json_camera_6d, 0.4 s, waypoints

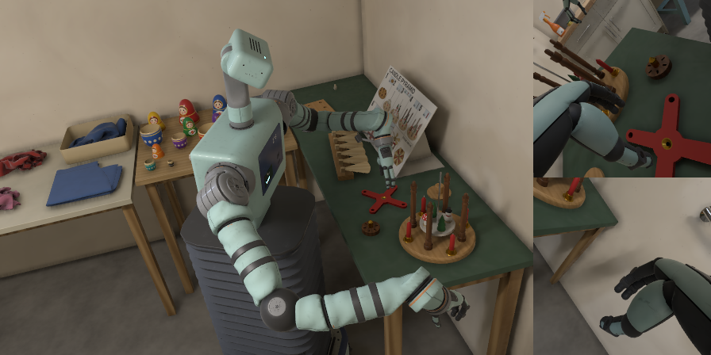R 417 327 1097, 15 81 57, 89 -36 27, 35, tips 12 15 104, 18 63 106, 4 63 105. L 410 6 1632, 15 81 56, -12 -55 83, 68, tips 13 1 105, 18 -80 105, 3 -80 105. Base. Camera 1897, -16 -81 -57
{"right": {"position": [0.417, 0.327, 1.097], "rotation": [-0.421, -0.470, 0.776, 0.894, -0.360, 0.267], "gripper": 0.035, "thumb": [0.012, 0.015, 0.104], "index": [0.018, 0.063, 0.106], "middle": [0.004, 0.063, 0.105]}, "left": {"position": [0.410, 0.006, 1.632], "rotation": [-0.981, 0.193, -0.011, -0.118, -0.552, 0.825], "gripper": 0.068, "thumb": [0.013, 0.001, 0.105], "index": [0.018, -0.080, 0.105], "middle": [0.003, -0.080, 0.105]}, "base": [0.000, 0.000, 0.000]}

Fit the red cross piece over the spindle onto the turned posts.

{"right": {"position": [0.417, 0.327, 1.097], "rotation": [-0.421, -0.469, 0.776, 0.894, -0.361, 0.266], "gripper": 0.035, "thumb": [0.013, 0.015, 0.104], "index": [0.018, 0.063, 0.106], "middle": [0.004, 0.063, 0.105]}, "left": {"position": [0.408, 0.036, 1.667], "rotation": [-0.984, 0.177, 0.014, -0.090, -0.563, 0.821], "gripper": 0.068, "thumb": [0.013, 0.001, 0.105], "index": [0.018, -0.080, 0.105], "middle": [0.003, -0.080, 0.105]}, "base": [0.000, 0.000, 0.000]}
